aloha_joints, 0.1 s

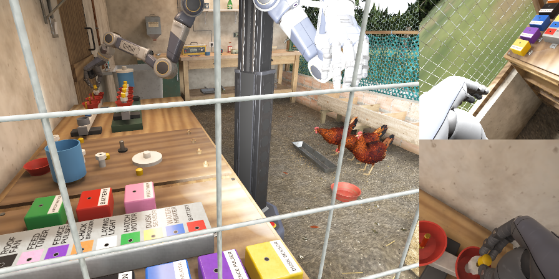R joints 31 30 29 86 1 -78 -24, 429 -565 977, 0 0 -100, 81 -58 0, 10, tips 14 34 124, 24 59 125, 6 60 125, -10 43 56, -22 42 51. L joints 100 45 -48 109 38 -97 10, 322 551 1110, 0 0 -100, -77 -64 0, 96, tips 15 12 123, 21 -106 124, 4 -106 125, -13 -107 122, -28 -104 102. Torso joints 704. Base. Camera 953 811 1221, -64 -67 -38, -72 69 -2
[1.749, 0.789, -0.840, 1.908, 0.666, -1.685, 0.168, 1.00, 0.015, 0.012, 0.123, 0.021, -0.106, 0.124, 0.004, -0.106, 0.125, -0.013, -0.107, 0.122, -0.028, -0.104, 0.102, 0.532, 0.521, 0.499, 1.494, 0.014, -1.357, -0.428, 0.11, 0.014, 0.034, 0.124, 0.024, 0.059, 0.125, 0.006, 0.060, 0.125, -0.010, 0.043, 0.056, -0.022, 0.042, 0.051, 0.704, 0.000, 0.000, 0.000]

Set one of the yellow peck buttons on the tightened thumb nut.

[1.749, 0.789, -0.840, 1.908, 0.666, -1.685, 0.168, 1.00, 0.015, 0.012, 0.123, 0.021, -0.106, 0.124, 0.004, -0.106, 0.125, -0.013, -0.107, 0.122, -0.028, -0.104, 0.102, 0.533, 0.519, 0.499, 1.487, 0.015, -1.349, -0.428, 0.00, 0.015, 0.044, 0.121, 0.023, 0.054, 0.123, 0.006, 0.056, 0.124, -0.011, 0.043, 0.056, -0.021, 0.041, 0.051, 0.704, 0.000, 0.000, 0.000]
